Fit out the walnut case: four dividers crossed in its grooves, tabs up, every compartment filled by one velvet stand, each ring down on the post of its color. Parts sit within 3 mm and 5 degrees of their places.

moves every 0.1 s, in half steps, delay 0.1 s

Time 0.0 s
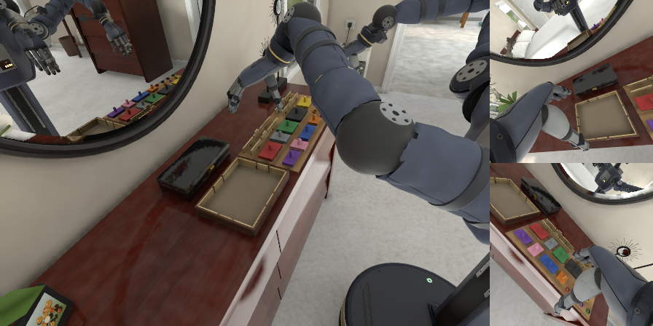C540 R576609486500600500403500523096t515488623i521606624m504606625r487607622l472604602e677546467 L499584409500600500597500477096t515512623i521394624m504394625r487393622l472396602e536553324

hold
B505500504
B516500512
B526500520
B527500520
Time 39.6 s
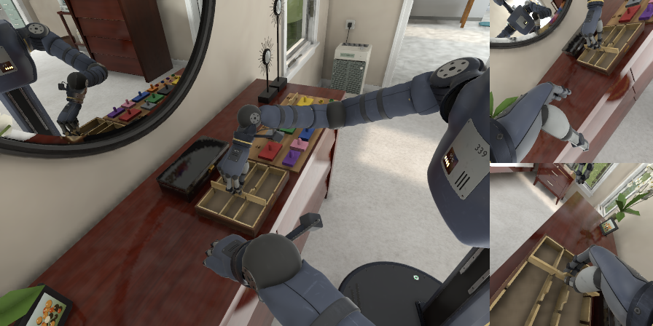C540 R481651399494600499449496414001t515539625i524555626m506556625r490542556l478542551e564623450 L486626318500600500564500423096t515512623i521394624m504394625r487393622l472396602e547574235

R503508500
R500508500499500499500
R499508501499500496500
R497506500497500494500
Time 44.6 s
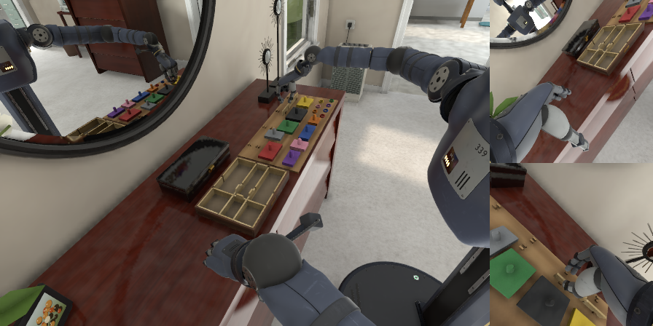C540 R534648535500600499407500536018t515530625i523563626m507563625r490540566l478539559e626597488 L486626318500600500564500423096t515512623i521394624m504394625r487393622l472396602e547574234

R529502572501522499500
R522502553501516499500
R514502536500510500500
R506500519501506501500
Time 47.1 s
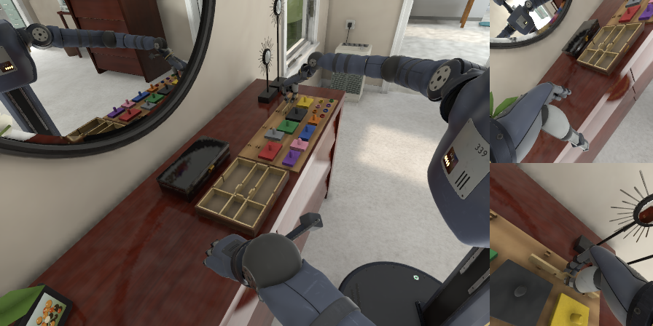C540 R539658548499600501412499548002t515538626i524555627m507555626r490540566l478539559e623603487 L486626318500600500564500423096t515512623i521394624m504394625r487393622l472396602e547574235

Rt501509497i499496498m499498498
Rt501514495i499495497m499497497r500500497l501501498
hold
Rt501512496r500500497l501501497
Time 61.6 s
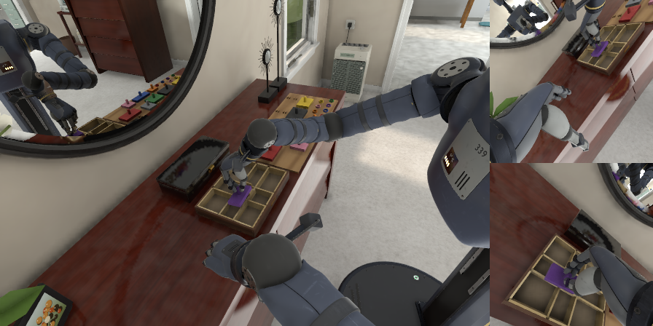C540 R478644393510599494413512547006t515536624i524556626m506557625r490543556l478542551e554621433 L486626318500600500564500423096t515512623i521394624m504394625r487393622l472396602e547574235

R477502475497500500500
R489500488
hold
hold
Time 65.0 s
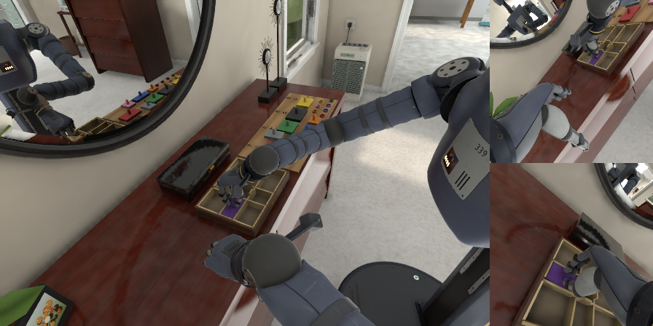C540 R476651390498600501415498552013t515532624i524560626m506560625r490543556l478542551e556624433 L486626318500600500564500423096t515512623i521394624m504394625r487393622l472396602e547574235

R536470576i500504500m500504500r500498506l500498505
R545488595499498499500r500499504l500499503
R549500602l500500502
R549502602500496497500r500500502l501500502e564500586
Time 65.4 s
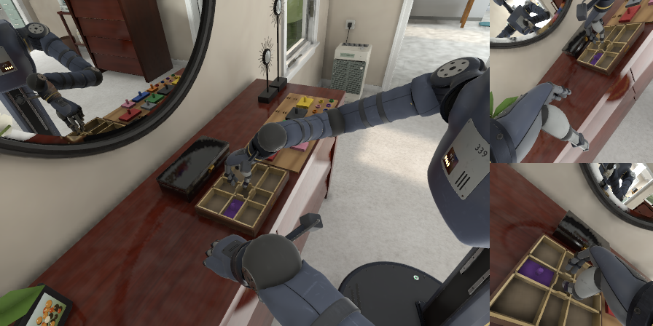C540 R485646408498600500415498552022t515529624i524565626m506565625r490540561l478539555e565625449 L486626318500600500564500423096t515512623i521394624m504394625r487393622l472396602e547574234

R548504601e568494584
R549504602r500500502e574492579
R549504602499498499500r500500502l500500502e578488572
R548504601r500500502e583482568
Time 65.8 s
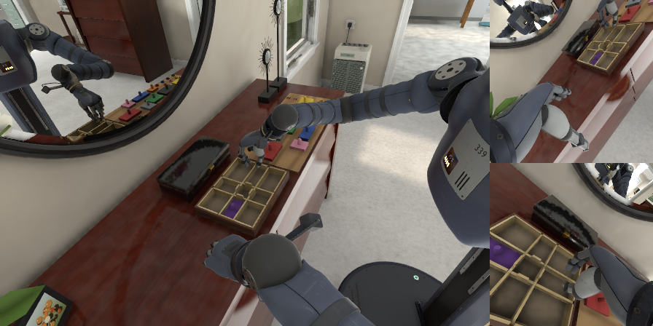C540 R495647430499600500414499550022t515529624i524565626m506565625r490540564l479539557e581623466 L486626318500600500564500423096t515512623i521394624m504394625r487393622l472396602e547574234

R548504601500498500500r500500502l500500502
R546504599500498500500
R542504589499498499500
R536502573499498499500
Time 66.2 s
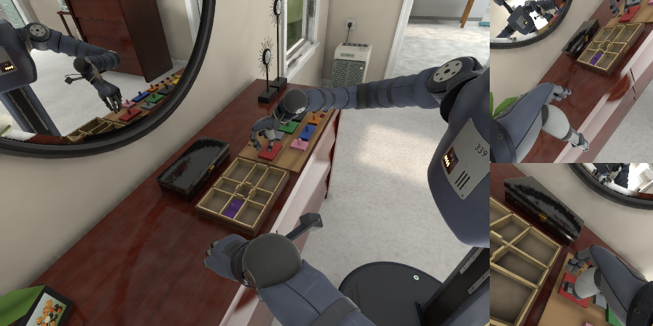C540 R505648451499600500413499549022t515529624i524565626m506565625r490540566l479539560e599618478 L486626318500600500564500423096t515512623i521394624m504394625r487393622l472396602e547574234

R525502553
R516502534
R508502517
R503500506
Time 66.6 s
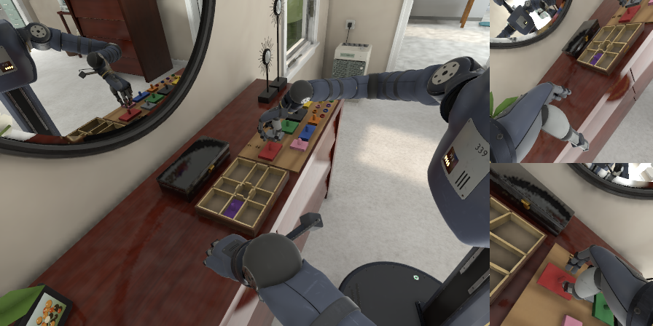C540 R510648462500600499412500548022t515529624i524565626m506565625r490540566l479539560e606614482 L486626318500600500564500423096t515512623i521394624m504394625r487393622l472396602e547574234

hold
hold
R499518499501498499500
R497536497
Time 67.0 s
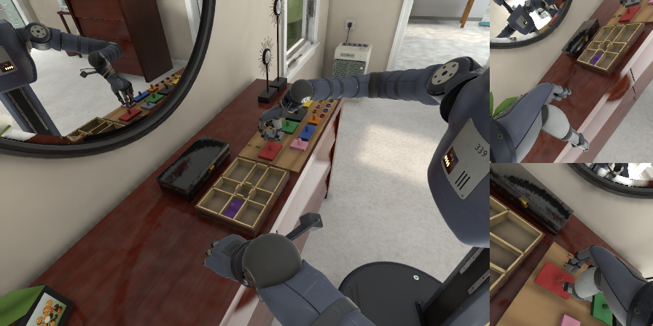C540 R510649462500600500412500548022t515529624i524565626m506565625r490540566l479539560e606614481 L486625318500600500564500423096t515512623i521394624m504394625r487393622l472396602e547574234

R497542497
R499534499
R500518500
hold
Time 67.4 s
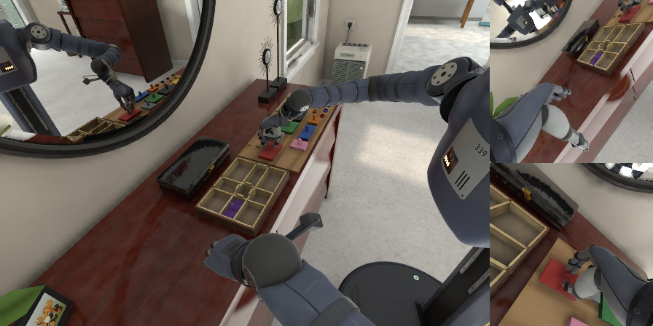C540 R510657461500600500412500547022t515529624i524565626m506565625r490540566l479539560e606617480 L486626318500600500564500423096t515512623i521394624m504394625r487393622l472396602e547574235

hold
Rt500504500i500494500m500496500
Rt500505500m500495500
Rt500505500i500493499m500495500
Rt500504500i500493499m500495500
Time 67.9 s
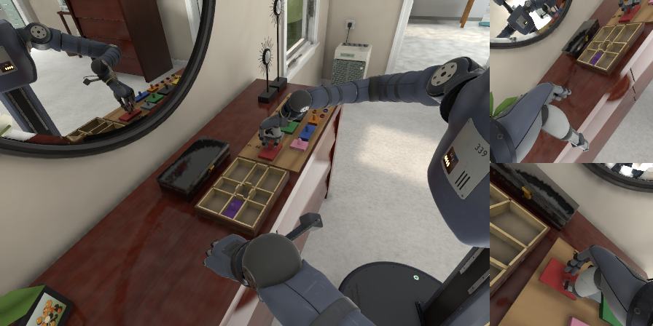C540 R510656461500600500412500547012t515533624i524559626m506561625r490540566l479539560e606617480 L486626318500600500564500423096t515512623i521394624m504394625r487393622l472396602e547574235

Rt500504500i500494500m500495500
Rt500499500i499500500m500495500
Rt500499500m500495500
Rt500506499i499496499m500499499
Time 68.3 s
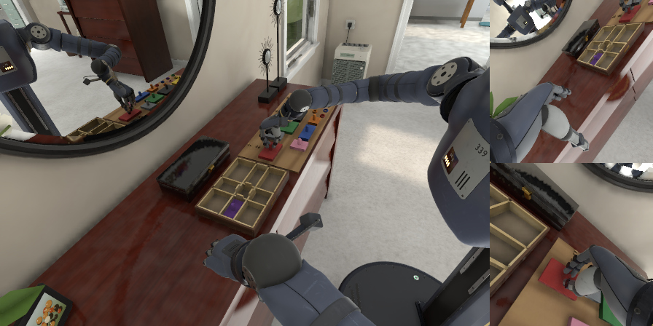C540 R510656461500600500412500547009t515532625i524557626m506556626r490540566l479539560e606617480 L486626318500600500564500423096t515512623i521394624m504394625r487393622l472396602e547574235

Rt501512497i499493499m500498498r500500498l500500498
Rr500500497l501500497
Ri499494498m500496498
Rr500500497l501501497
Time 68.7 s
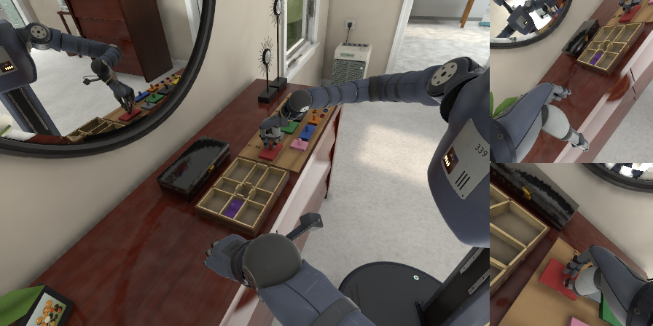C540 R510656461500600500412500547006t515535625i524555626m507556625r490540563l479539557e606617480 L486626318500600500564500423096t515512623i521394624m504394625r487393622l472396602e547574235

Rt501510497r500500497
Rt501511497r500500497l500500498
Ri498494498r500500497l500500498
Rl500500498
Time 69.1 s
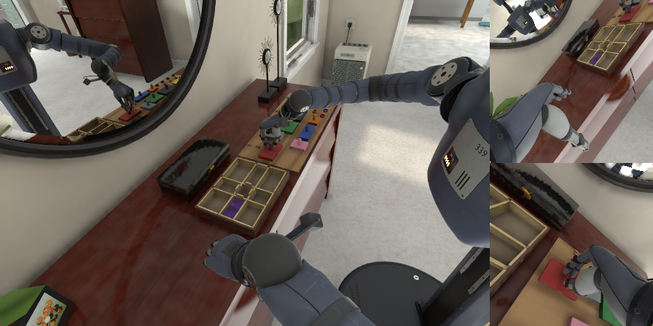C540 R510656461500600500412500547006t515535625i524555626m507556625r490540560l479540554e606617480 L486626318500600500564500423096t515512623i521394624m504394625r487393622l472396602e547574235

R500490500r500501497l500501498
R500476500t501512496i499493497l500501498
R500454497
R500442486r499501499l500501499
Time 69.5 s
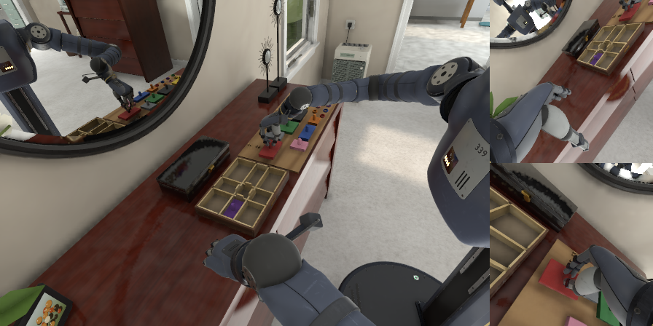C540 R510651461500600500412500547006t515535625i525555626m507557625r491541557l479541552e606615481 L486626318500600500564500423096t515512623i521394624m504394625r487393622l472396602e547574235

R499448455500500503500i498493498m499495498
R495464425t502512497r499501499e459510486
R495482406500500503500r500502499
R493494399501500504500t503513496i498492497
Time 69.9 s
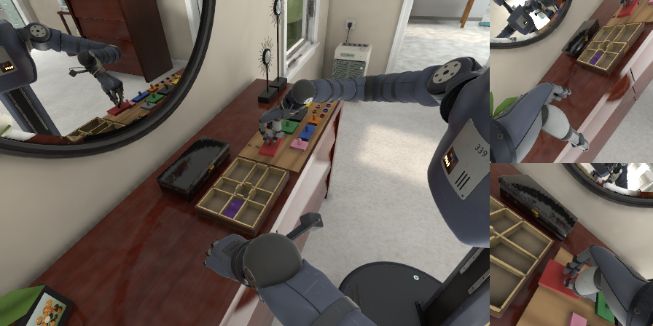C540 R509643447498600500412498547006t515535625i524555626m506557625r490542556l478542551e598617478 L486626318500600500564500423096t515512623i521394624m504394625r487393622l472396602e547574235

R495502395
R495506398498502504500
R494506409498502504500
R495504425500500503500
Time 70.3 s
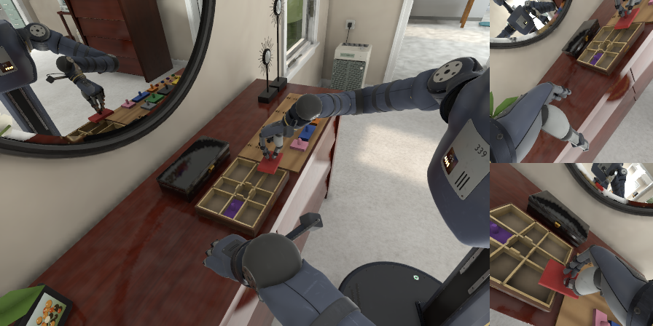C540 R508644426495600500413496548005t515536625i525555626m506557625r490543556l478542551e586625468 L486626318500600500564500423096t515512623i521394624m504394625r487393622l472396602e547574235

R497502448
R498502466
R499502482
R500500494
